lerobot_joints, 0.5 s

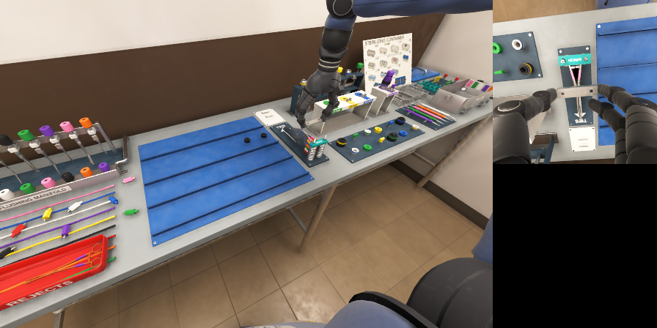R joints 135 54 -130 111 -79 21 48, 693 -421 147, 2 -1 -100, -4 100 -1, 61, tips 0 -42 177, 15 48 178, -15 35 177. Torso joints 603. Base. Head -14 44. Camera 135 -27 538, 69 -17 -70, -24 -97 0
{"j1.pos": 134.9, "j2.pos": 54.0, "j3.pos": -129.7, "j4.pos": 111.0, "j5.pos": -79.4, "j6.pos": 20.8, "j7.pos": 47.9, "grip.pos": 40, "thumb_x.pos": 0.0, "thumb_y.pos": -42.5, "thumb_z.pos": 176.5, "index_x.pos": 15.2, "index_y.pos": 47.7, "index_z.pos": 178.3, "middle_x.pos": -15.2, "middle_y.pos": 34.9, "middle_z.pos": 177.3, "t1.pos": 602.6, "forward.pos": 0.0, "left.pos": 0.0, "turn_left.pos": 0.0, "pan.pos": -14.1, "tilt.pos": 44.1}

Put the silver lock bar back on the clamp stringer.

{"j1.pos": 136.5, "j2.pos": 58.8, "j3.pos": -130.6, "j4.pos": 117.5, "j5.pos": -80.6, "j6.pos": 19.1, "j7.pos": 49.8, "grip.pos": 30, "thumb_x.pos": 0.0, "thumb_y.pos": -34.3, "thumb_z.pos": 175.3, "index_x.pos": 15.2, "index_y.pos": 34.7, "index_z.pos": 176.9, "middle_x.pos": -15.2, "middle_y.pos": 34.6, "middle_z.pos": 177.3, "t1.pos": 602.6, "forward.pos": 0.0, "left.pos": 0.0, "turn_left.pos": 0.0, "pan.pos": -14.0, "tilt.pos": 44.2}
